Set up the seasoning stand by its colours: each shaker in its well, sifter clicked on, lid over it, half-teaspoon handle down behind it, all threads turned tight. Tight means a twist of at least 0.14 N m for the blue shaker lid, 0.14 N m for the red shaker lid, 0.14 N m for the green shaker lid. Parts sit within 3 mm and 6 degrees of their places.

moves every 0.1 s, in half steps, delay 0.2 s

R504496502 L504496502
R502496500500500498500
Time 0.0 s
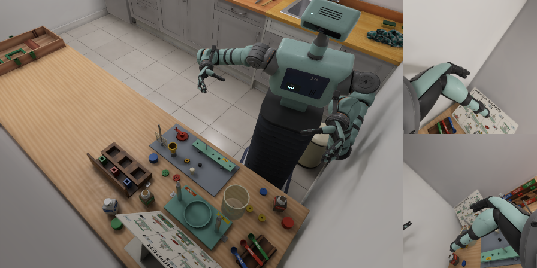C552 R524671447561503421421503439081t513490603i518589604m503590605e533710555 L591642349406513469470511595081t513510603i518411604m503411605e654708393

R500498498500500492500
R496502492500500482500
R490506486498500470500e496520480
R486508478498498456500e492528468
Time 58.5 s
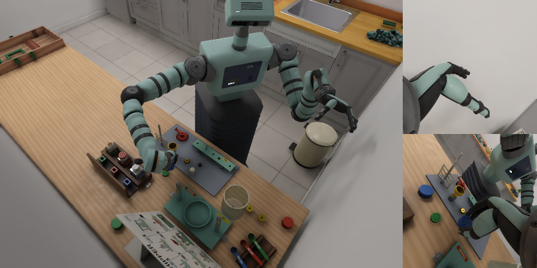C552 R477722379501600499539500592028t513519604i518559605m503559606e445668423 L613642370453513413413511549081t513510603i518411604m503411605e629708445

R398494515500462504500
R404498515500462504500
R416506513500462502500
R434514512500466502500
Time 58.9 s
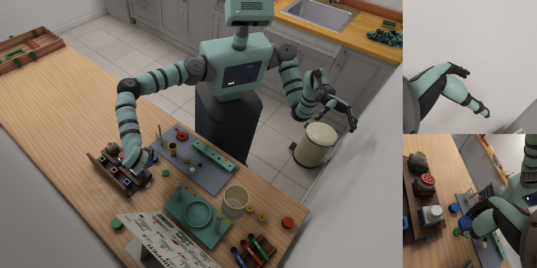C552 R454722382501600499511500599028t513519604i518559605m503559606e442662427 L613642370453513413413511549081t513510603i518411604m503411605e629708445

R458520508500472502500
R480522504500480502500
R494516504500488502500
R500508504
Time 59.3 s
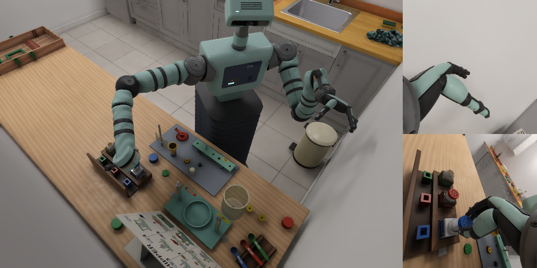C552 R442726384501600500487500599028t513519604i518559605m503559606e440661430 L613642370453513413413511549081t513510603i518411604m503411605e629708445

R500500502498498502500
hold
R502496504500500500500
hold
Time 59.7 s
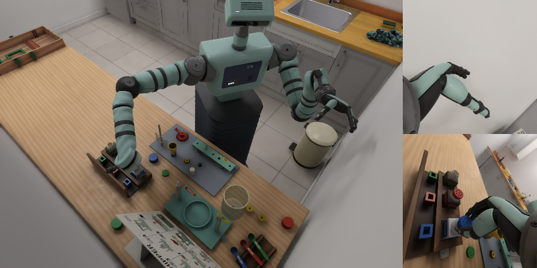C552 R441728384500600499483501599028t513519604i518559605m503559606e440662430 L613642370453513413413511549081t513510603i518411604m503411605e629708445

hold
R502502502
R502508502502500500500
R502510502
R502508502
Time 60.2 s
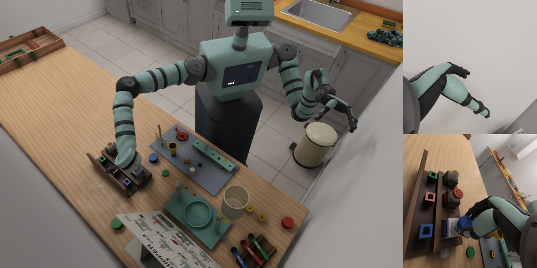C552 R441728384500600500483500599028t513519604i518559605m503559606e440662429 L613642370453513413413511549081t513510603i518411604m503411605e629708445

R502506504
R502504504
R502502504
hold
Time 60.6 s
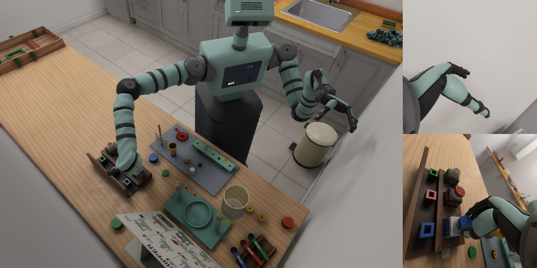C552 R441731384500600501484499599028t513519604i518559605m503559606e441663428 L613642370453513413413511549081t513510603i518411604m503411605e629708445

R502498502
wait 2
Rt501511498i500493498m500496498
R502498504500500502500t500504500i500498500m500498500
Rt500499500i500501500m500501500
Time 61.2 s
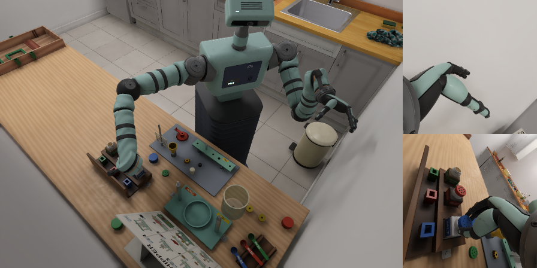C552 R441732384500600501484499599028t513519604i518559605m503559606e441664428 L613642370453513413413511549081t513510603i518411604m503411605e629708445

R502494502498500502500t500499500i500502500m500502500
R502484502498500500500t500499500i500502500m500502500
R502476504t500498500i500502500m500503500
R502480504500500498500t500495500i500505500m500506500
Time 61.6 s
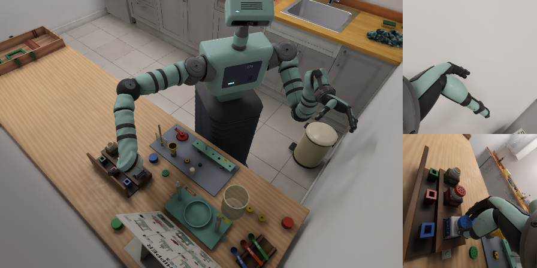C552 R441732384499600500484499599031t513517605i518561606m503560606e441663428 L613642370453513413413511549081t513510603i518411604m503411605e629708445

R500488502
Rt500497500
hold
R502496504
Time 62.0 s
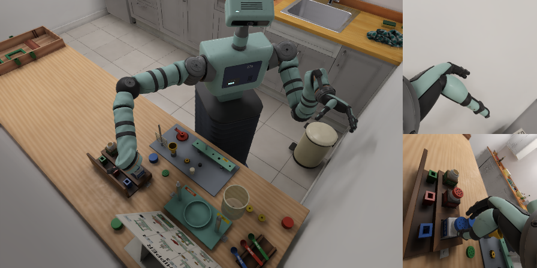C552 R442728384500600500484500599039t513513605i518565606m503565606e440662429 L613642370453513413413511549081t513510603i518411604m503411605e629708445

R502496504
Rt500504500i500497500m501497500
Rt500510500i500491500m501491500
Rt500513500i500488500m500488500
Rt500513500i500487500m500487500
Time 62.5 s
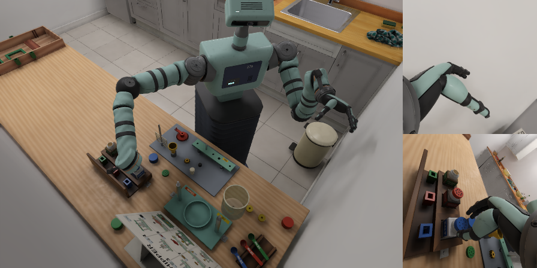C552 R441728384500600500484500599039t513514605i518565606m503565606e440662429 L613642370453513413413511549081t513510603i518411604m503411605e629708445

Rt500505499i500496499m500498499
Rt502517494i499488496m500494497
Rt500503500i500497500m500496500
Rt501512496i499492498m500494499
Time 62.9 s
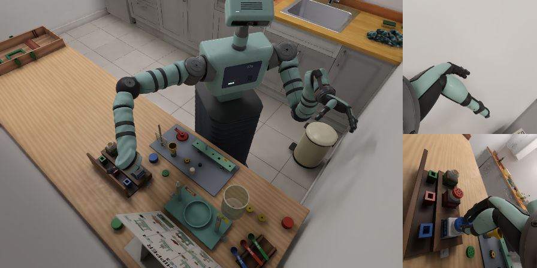C552 R441728384500600500484500599015t513526605i518553605m504554605e440662429 L613642370453513413413511549081t513510603i518411604m503411605e629708445

Rt502520490i499487494m500492497
Rt500496501i500502500m500501500
Rt501505498i500496498m500498499
R502500502t500490504i501504502m500503502
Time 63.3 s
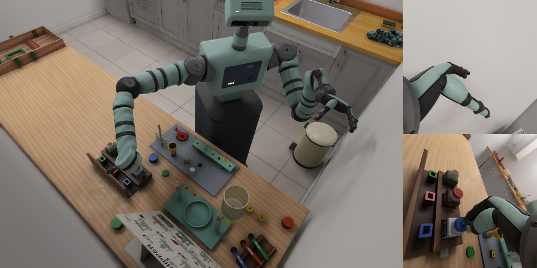C552 R442728384500600500484500599000t513539600i516545603m503547603e440662429 L613642370453513413413511549081t513510603i518411604m503411605e629708445

R502506504t500498501i501501501m500501501
R502508504t500502500i500499500m500500501
R500510504t500496501i500502501m500501501
R500512502t500495502i500502501
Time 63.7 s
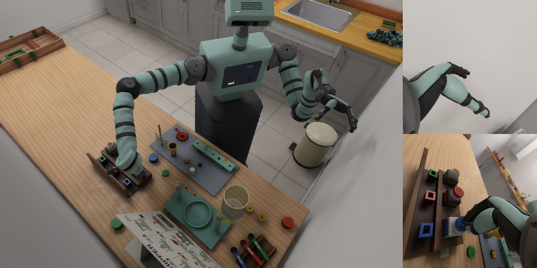C552 R442730384500600500484500599003t513533603i517548604m503549604e440662429 L613642370453513413413511549081t513510603i518411604m503411605e629708445

R500516502t499493502
R500520500t499492503i501504502m500502502
R500522500t499491502i501505502
Rt499490503i501506502m500503502
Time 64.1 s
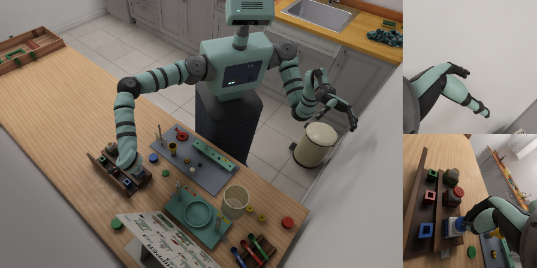C552 R442730384500600499484501599001t513534603i517546604m504548604e440663429 L613642371453513413413511549081t513510603i518411604m503411605e629708445

Rt499489502i500507502
Rt498489503i500508503m500504502
Rt498488503m499505503
Rt498483503i500513503m499509503
R500516498t498476502i500521502m499516502
R500504498t498467501i500529501m500523502
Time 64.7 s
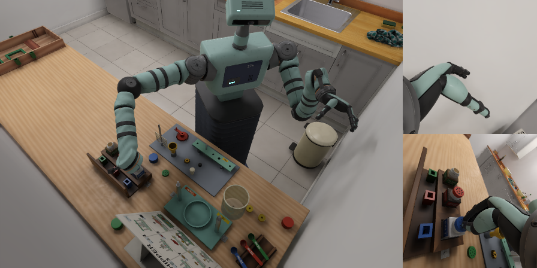C552 R442730384500600499484501599001t514533603i518546604m504547604e440663429 L613642371453513413413511549081t513510603i518411604m503411605e629708446

R500486500502492500500t498460498i499537498m500528500
R504466504500484500500t500472497i499537495m500524498
R526448510498478500500t501494499i500510499m500509499
R552448516500472500500t503506501i501495501m500501500
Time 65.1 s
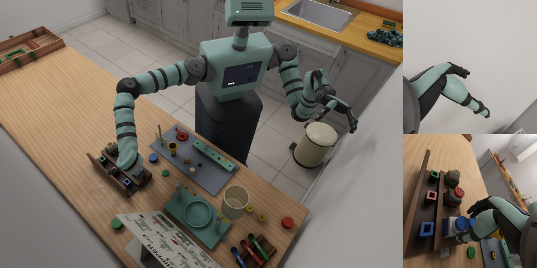C552 R442728383500600501480499598061t512501604i517576605m503572606e441662429 L612643370453513413413511549081t513510603i518411604m503411605e629708445

R570474519500466500500t502509502i501488503m500496501
R578506515500464500500t500506500
R576528513502464498500t499503500i500496501m500498500
R570540513502466498500
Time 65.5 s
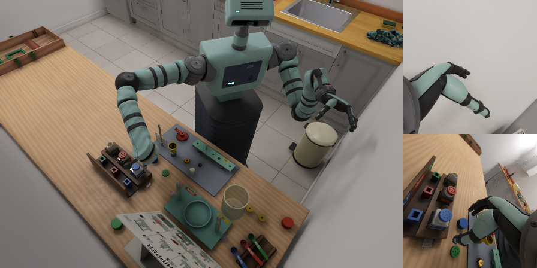C552 R453721386499600499458500591063t514502605i518577605m503576605e440658431 L613642371453513413413511549081t513510603i518411604m503411605e629708445

R562552512500466498500i500499500
R552560512500466500500
R534562510500466500500
R518560508500468498500
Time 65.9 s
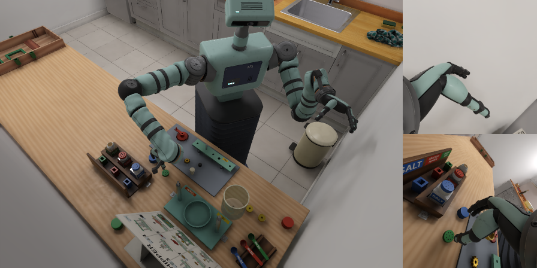C552 R468732388500600500435500576059t513504604i518574606m503575605e443662426 L613642370453513413413511549081t513510603i518411604m503411605e629708445

R508546504500476498500
R502532502498482500500
R500518502498488500500
R502506504
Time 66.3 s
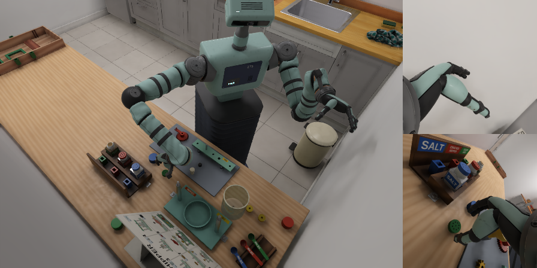C552 R471744389500600501420500561059t513504604i518574605m503575605e445668422 L613642370453513413413511549081t513510603i518411604m503411605e629708445

R502500504
R502498502500500500500
R500496502
hold
R500498504t500503500i500498500m500497500
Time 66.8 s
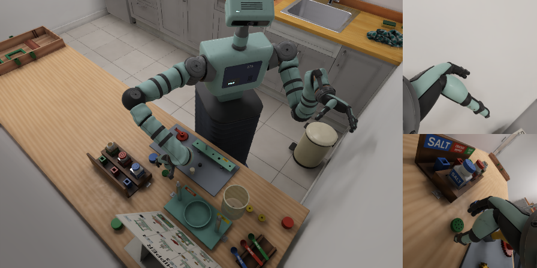C552 R471746389500600500418500557059t513504604i518574605m503575605e446669421 L613642370453513413413511549081t513510603i518411604m503411605e629708445

R500510502t500506500i500497500m500498500
R500522502t501519499i500488500m500494500
R500526502t500503500i500498500m500499500
R500524502t499498500m500499500
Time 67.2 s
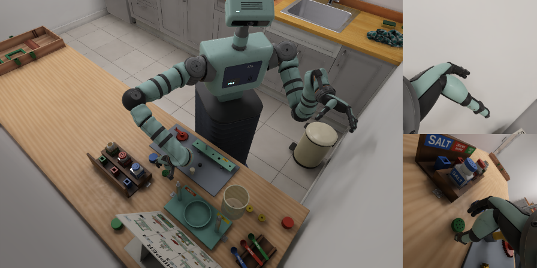C552 R471748389500600500418500557053t513507604i518572605m503573605e446670421 L613642370453513413413511549081t513510603i518411604m503411605e629708445

R500516502t499492500
R502508502
hold
hold
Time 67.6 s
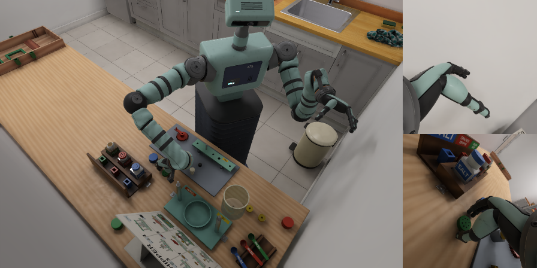C552 R471753389500600500418500558050t513509604i518571605m503571605e447673420 L613642370453513413413511549081t513510603i518411604m503411605e629708445

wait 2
Rt500507500i500495500m500494500
Rt500512500i500489500m500489500
Rt500513500i500488500m500488500
Rt500505500i500494500m500494500
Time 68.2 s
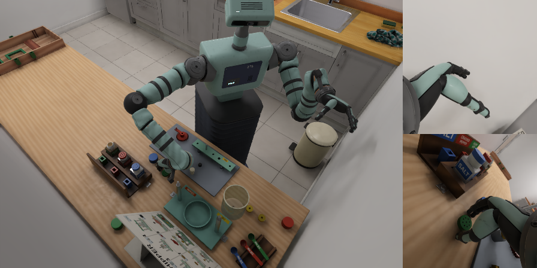C552 R471754389500600500418500557047t513510604i518569605m503569605e447673420 L613642370453513413413511549081t513510603i518411604m503411605e629708445

Rt500504499i500497499
Rt501508498i500494498m500499499
Rt501513497i500492498m500497499
hold
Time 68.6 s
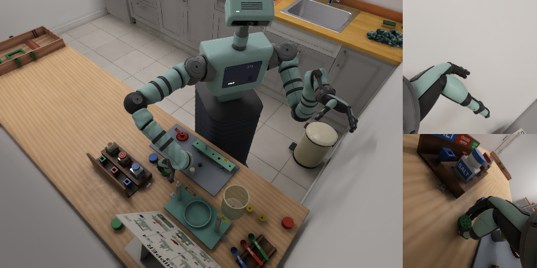C552 R471754389500600500418500557031t513518604i518561605m503561605e447673420 L613642370453513413413511549081t513510603i518411604m503411605e629708445

R500492504t501512498i499491499m500496499
R500484504
R500470504500496500500i499490498
R498456504500490500500
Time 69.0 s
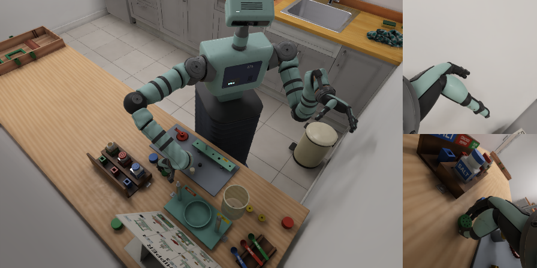C552 R471753389500600500418500557028t513520604i518561605m503560605e447673420 L613642370453513413413511549081t513510603i518411604m503411605e629708445

R488444506500486500500
R474432512500484502500
R454428522500482502500
R432434529500482500500
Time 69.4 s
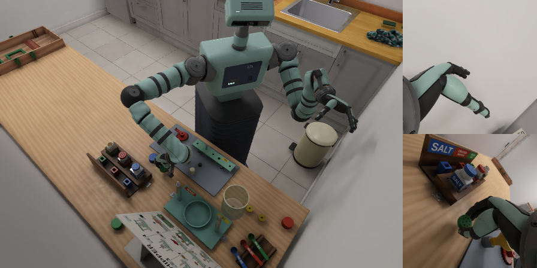C552 R469743390500600500414500551028t512519604i518560605m503559605e444667423 L613642370453513413413511549081t513510603i518411604m503411605e629708445

R416444533500482500500
R410454537500482500500
R408462537500482500500
R406466537502484502500
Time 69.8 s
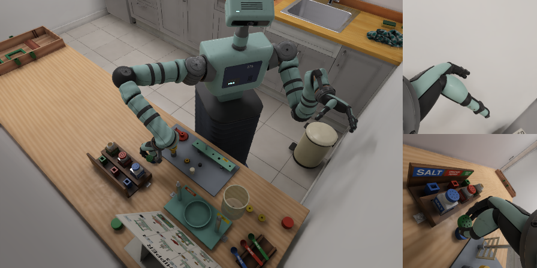C552 R453730396500600500408501538028t512519604i518560605m503559605e436656438 L613642370453513413413511549081t513510603i518411604m503411605e629708445

R406470539502484502500
R406474539500482502500
R406476539498482502500
R408482537500482500500e499482570
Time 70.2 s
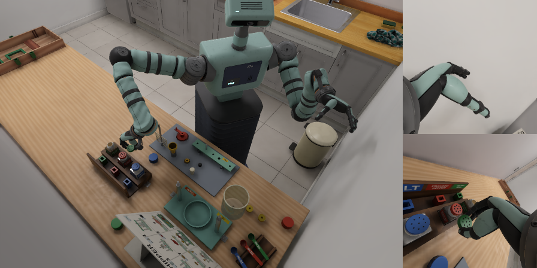C552 R432724404500600500403500526028t512519604i518560605m503559605e431648458 L613642370453513413413511549081t513510603i518411604m503411605e629708445

R418492533500484500500e500492556
R430504529500484502500
R452516522500482502500
R478524512500484500500
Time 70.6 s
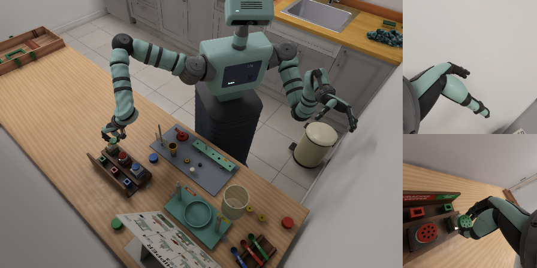C552 R412722411501600500401500513028t512519604i518560605m503559605e431643474 L613642371453513413413511549081t513510603i518411604m503411605e629708446

R494520506498488500500
R500512502498492502500
hold
R502498502500500500500
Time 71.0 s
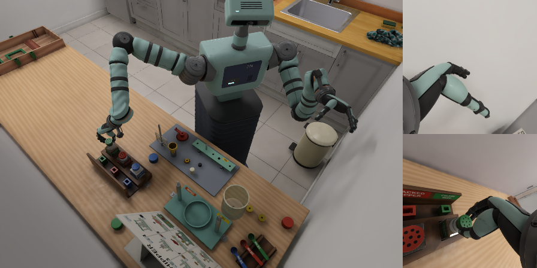C552 R407727413500600500400500502028t512519604i518560605m503559605e431643477 L613642370453513413413511549081t513510603i518411604m503411605e629708446

hold
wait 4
R502496504
hold
hold
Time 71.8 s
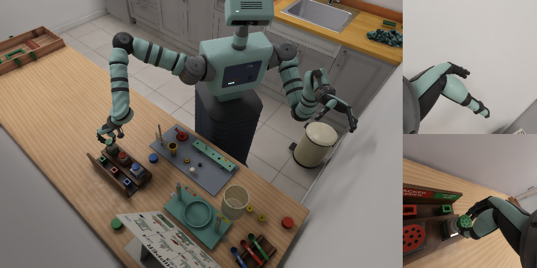C552 R407727413500600500400500501028t512519604i518560605m503559605e431643476 L613642370453513413413511549081t513510603i518411604m503411605e629708446

R500504502
R500512500498500500500
R500512500
R502510502
R502508504
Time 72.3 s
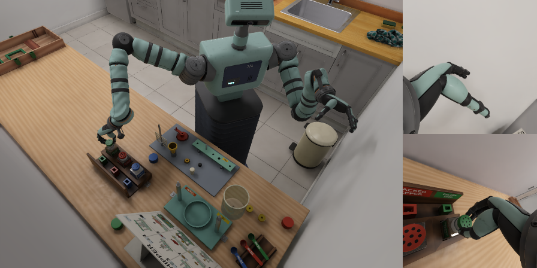C552 R407729413500600500400500501028t512519604i518560605m503559605e431644476 L613642370453513413413511549081t513510603i518411604m503411605e629708446

R502504502
R500500502
R500500502
hold
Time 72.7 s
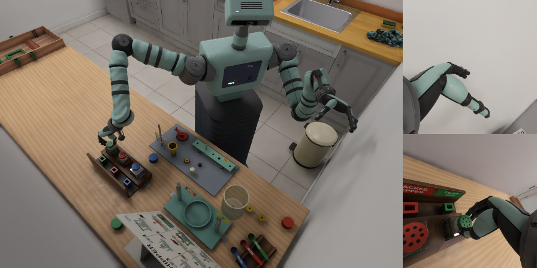C552 R407731413500600499400500501028t512519604i518560605m503559605e431644474 L613642370453513413413511549081t513510603i518411604m503411605e629708446

hold
Rt501510498i500493499m500498500
R502496504498500500500t500503500i500498500m500499500
Rt500499500i500501500m500501500
R502496502498500500500t500499500i500501500m500501500
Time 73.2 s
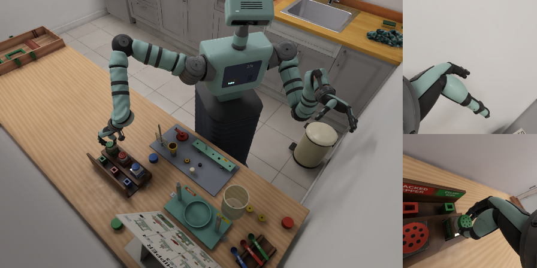C552 R407732413500600499400500501028t512519604i518560605m503559605e431644474 L613642370453513413413511549081t513510603i518411604m503411605e629708446

R500486500500500500500t500498500i500502500m500502500
R500474500504500500500t500498500i500502500m500503500
R502478500t500495500i500504500m500505500
R502488502
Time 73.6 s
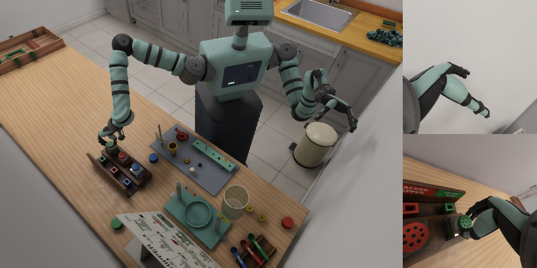C552 R407731413500600498400500501032t512517604i518562605m503561605e431644475 L613642370453513413413511549081t513510603i518411604m503411605e629708446

hold
Rt501499500
hold
hold
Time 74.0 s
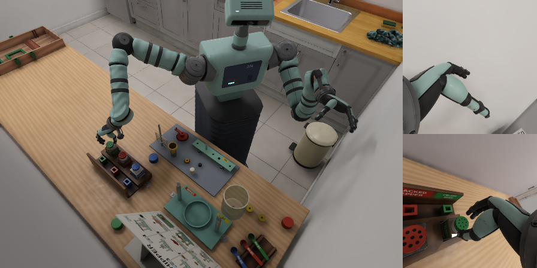C552 R407728412500600500400500501041t512513604i518566605m503566605e431643475 L613642370453513413413511549081t513510603i518411604m503411605e629708446

R502498500508500500500t500496500i500504500m501504500
R502500500516500500500
R502506500520500500500
R500508498518500500500
R500508500512500500500
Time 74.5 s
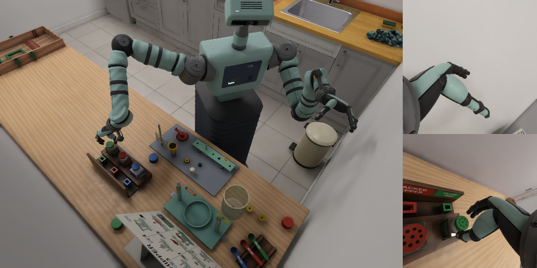C552 R407729412500600508400500501046t512510605i518569605m504569605e431644472 L613642370453513413413511549081t513510603i518411604m503411605e629708446

R502506502506500500500
R502502502
hold
R500498504500500500500
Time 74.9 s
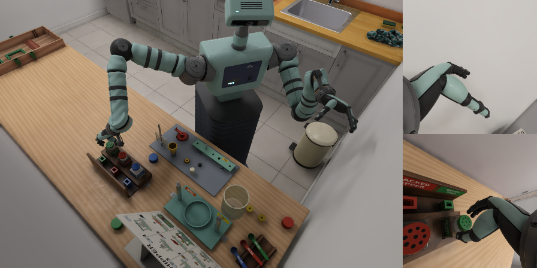C552 R407731412500599516400500501048t512509604i518570605m504569605e431645467 L613642370453513413413511549081t513510603i518411604m503411605e629708446

hold
R502496502
hold
Rt500504500i500497500m500497500
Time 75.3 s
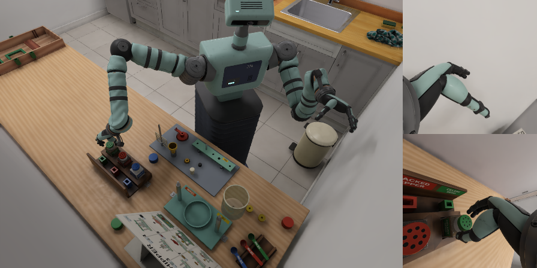C552 R407732412501599516400500501048t512509604i518570605m504569605e431645467 L613642370453513413413511549081t513510603i518411604m503411605e629708446

Rt500509500i500492500m500492500
Rt500513500i500488500m500488500
Rt500502500i500496500m500497500
Rt501505499i500497499m500499500
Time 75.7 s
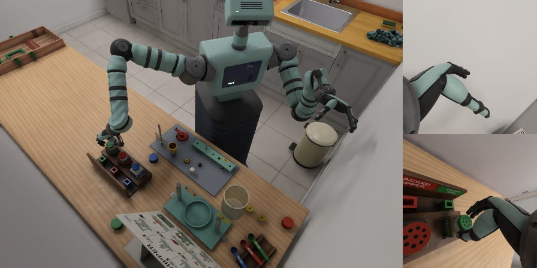C552 R407731412500599516400500501039t512514605i518565606m504565605e431645467 L613642370453513413413511549081t513510603i518411604m503411605e629708446

Rt501510498i499495498m500499499
Rt501515497i499491498m500495499
hold
Ri500491498
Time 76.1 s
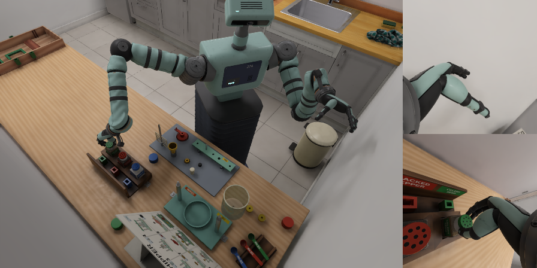C552 R407731412500599516400500501030t513519604i518561605m504561605e431645467 L613642370453513413413511549081t513510603i518411604m503411605e629708446

Ri500490498
R502494504498500500500
R502488506490500500500e498502518
R502486506484500500500e498500530
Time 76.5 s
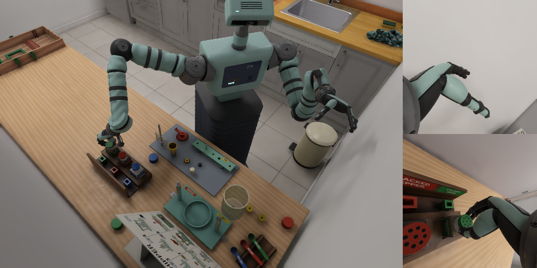C552 R407731412501599516400500501028t512520604i518560605m504560605e431645467 L613642370453513413413511549081t513510603i518411604m503411605e629708446

R502486508482500500500
R502486508482500502500
R502490506488500502500
R502492504494500500500
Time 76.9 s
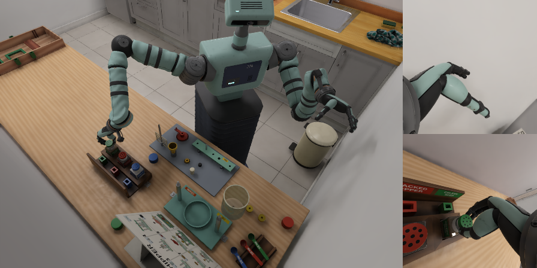C552 R407729413500600505400500501028t512519604i518560605m504560605e431644473 L613642370453513413413511549081t513510603i518411604m503411605e629708446

hold
hold
hold
hold
R500500504492500502500
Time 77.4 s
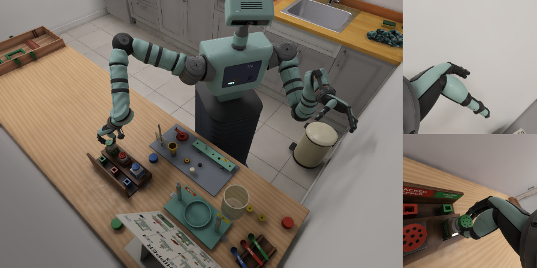C552 R407728413500600501400500501028t512519604i518560605m504560605e431644476 L613642370453513413413511549081t513510603i518411604m503411605e629708446

R500504506486500502500
R502504506490498502500
R502504504
hold
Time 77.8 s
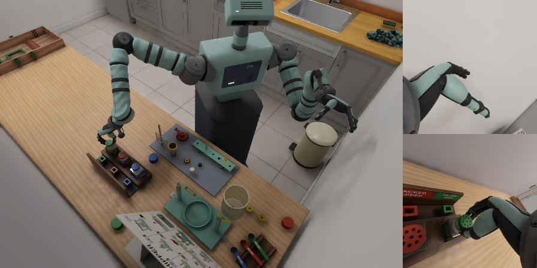C552 R407729413499600494400499501028t512519604i518560605m504560605e431644477 L613642370453513413413511549081t513510603i518411604m503411605e629708446

hold
hold
R502496502
hold
R502498502
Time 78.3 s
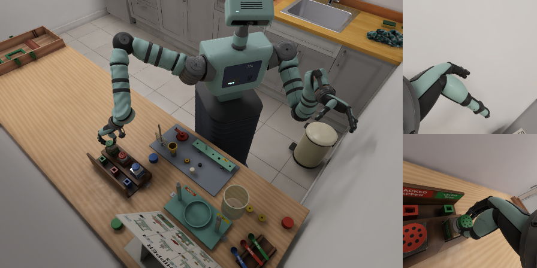C552 R407730413499600494400499500028t512519604i518560605m504560605e431644477 L613642370453513413413511549081t513510603i518411604m503411605e629708446

R502500502
R502502502
R500504502
R500502504
R502500504
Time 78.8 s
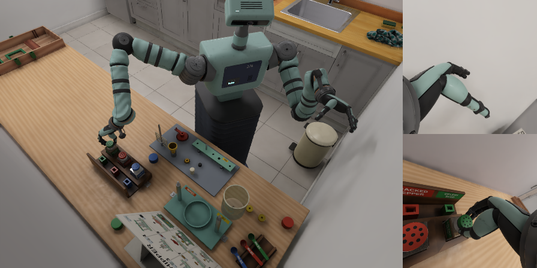C552 R407731413499600494400499500028t512519604i518560605m504560605e431644477 L613642370453513413413511549081t513510603i518411604m503411605e629708446

R502500504
hold
hold
Rt501510498i500494499
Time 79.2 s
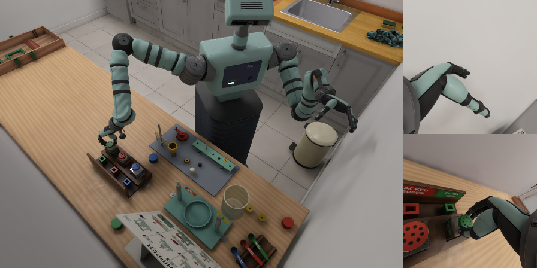C552 R407732413499600494400499500028t512519604i518560605m504560605e431644476 L613642370453513413413511549081t513510603i518411604m503411605e629708446

R500498502498500500500t500503500i500498500m500499500
Rt500499500i500501500m500501500
R502494502t500499500i500501500m500502500
R500482500506502498500t500498500i500502500m500502500
R500472498514502498500t500498500i500502500m500503500
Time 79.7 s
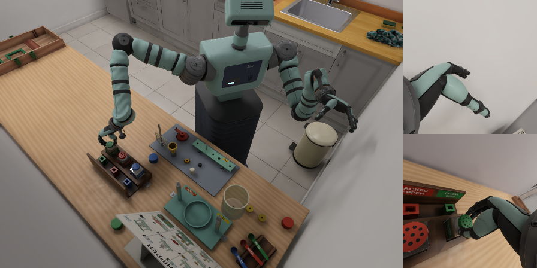C552 R407732413499600493400499500031t512518605i518562605m504561605e431644476 L613642370453513413413511549081t513510603i518411604m503411605e629708446

R502478498t500496500i500504500m500504500
R502488500504498500500t500496500
Ri500502500
R502494502500500500500t501498500m500501500
